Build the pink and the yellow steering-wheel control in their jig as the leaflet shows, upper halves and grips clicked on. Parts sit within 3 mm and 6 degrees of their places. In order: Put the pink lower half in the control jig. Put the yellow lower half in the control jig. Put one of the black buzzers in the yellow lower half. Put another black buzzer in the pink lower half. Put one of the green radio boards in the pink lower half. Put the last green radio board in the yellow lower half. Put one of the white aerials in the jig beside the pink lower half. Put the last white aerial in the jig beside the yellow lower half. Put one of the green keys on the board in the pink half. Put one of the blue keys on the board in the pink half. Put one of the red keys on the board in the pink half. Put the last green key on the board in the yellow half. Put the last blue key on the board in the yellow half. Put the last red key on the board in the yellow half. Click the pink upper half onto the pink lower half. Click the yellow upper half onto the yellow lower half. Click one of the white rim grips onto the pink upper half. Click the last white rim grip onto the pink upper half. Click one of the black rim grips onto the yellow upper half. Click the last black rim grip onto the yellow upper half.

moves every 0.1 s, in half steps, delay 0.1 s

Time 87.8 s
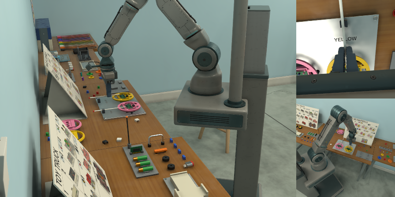C522 R449662667500600500473500596003e506536665

R501510502
R501512502
R501512502
R500510500
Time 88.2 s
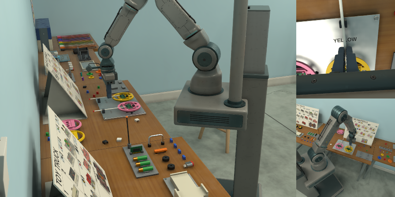C522 R449663667500600500473500596003e505536665

R500512500
R500508500
R500504500
hold
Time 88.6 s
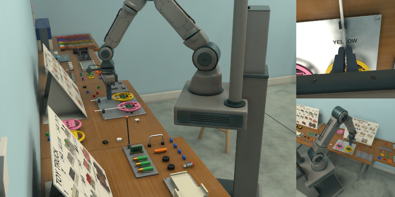C522 R449665667500600500473500596003e504538665

hold
R500500500500500500510
R500500500500500500509
hold
hold
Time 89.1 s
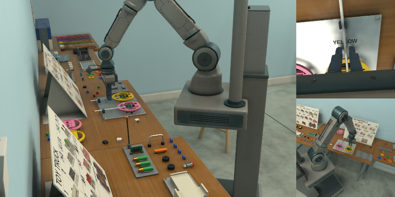C522 R449665667500600500473500596013e503538665

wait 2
R500490500
R500480500
R500464500
R499456494500500500510
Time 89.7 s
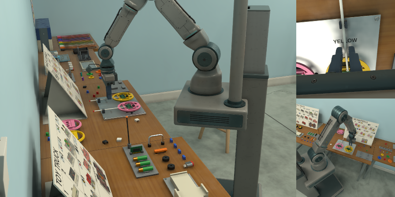C522 R449664667500600500473500596012e505537665

R497464475499498503500
R493480452500498504500
R489492425499498507500
R483496402496496511500
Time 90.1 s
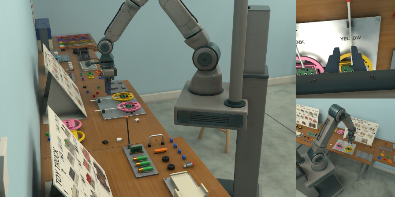C522 R449657662498600500472500596022e509533662

R479498390496496511500
R476500388496496511500
R473500387496496511500
R469500387494496511500
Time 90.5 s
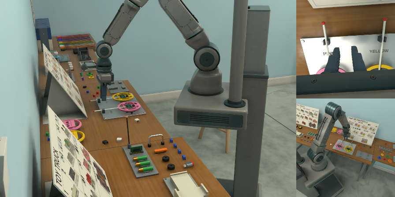C522 R444656640491600497469500595022e508533652

R463500389494496511500
R458500392495496513500
R452500394495496513500
R447498397494496511500
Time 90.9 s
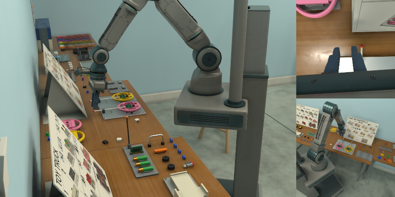C522 R436656617483598494467500594022e504536641

R437500404494496511500
R425500411494496511500
R415500423494494511500
R405500434495496513500
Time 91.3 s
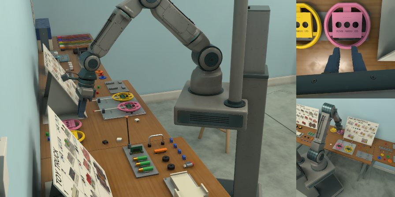C522 R423656597475596490464500593022e498543631

R399508450497496512500
R402518465496496511500
R421524482494498507500
R446520492496498506500
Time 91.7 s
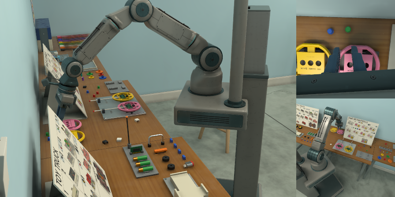C522 R403658585468594487461500592022e488556626

R473510499
hold
hold
hold
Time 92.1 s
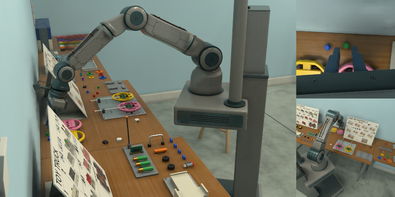C522 R396661584466593485460500592022e484562625

R496506500
R493514499
R492526497
R489532496
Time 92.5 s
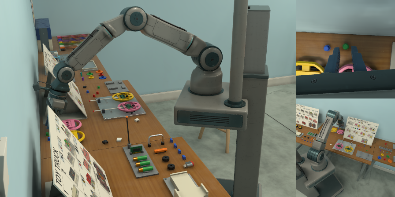C522 R395662584466593485460500592022e483563625

R489530496
R492520497
hold
R500502500
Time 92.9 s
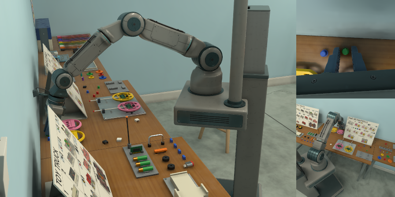C522 R393668583466593485460500592022e481568624

R500500500500500500485
hold
hold
hold
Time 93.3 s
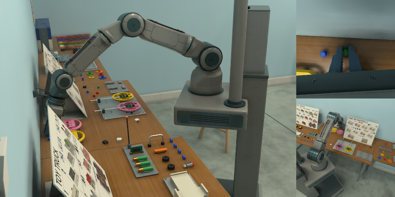C522 R393668583466593485460500592011e481568624

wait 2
R504492503
R509480505
R520462506500498500500
R535450508500494500500
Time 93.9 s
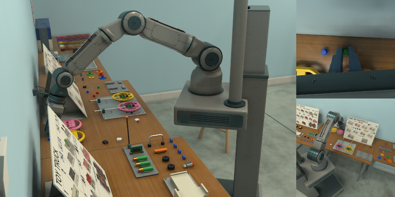C522 R394665584466593485460500592011e482567624

R556450511500484500500
R576460515500472500500
R591476524500462500500
R598490534499456498500
